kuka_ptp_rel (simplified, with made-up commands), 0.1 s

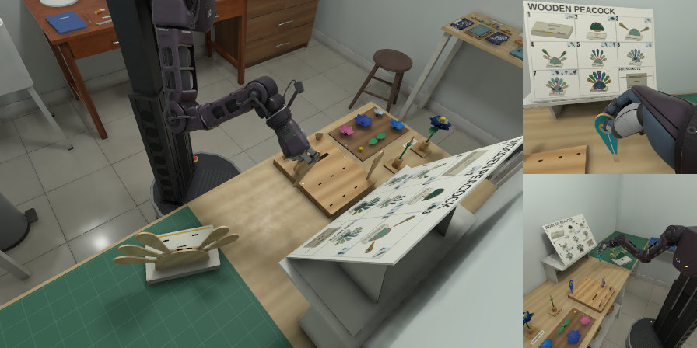R joints 3 29 24 118 11 -79 72, 474 -428 238, 63 15 -76, 30 -95 7, 0, tips 13 34 103, 20 43 105, 5 45 105, -9 34 48, -18 34 43. Torso joints 792. Base. Camera 370 -958 791, -2 63 -78, 99 13 8

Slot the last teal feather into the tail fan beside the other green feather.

PTP_REL {A1 -5.09, A2 4.81, A3 2.99, A4 1.40, A5 3.98, A6 -0.11, A7 3.17}
SET_torso({t1 -0.8})
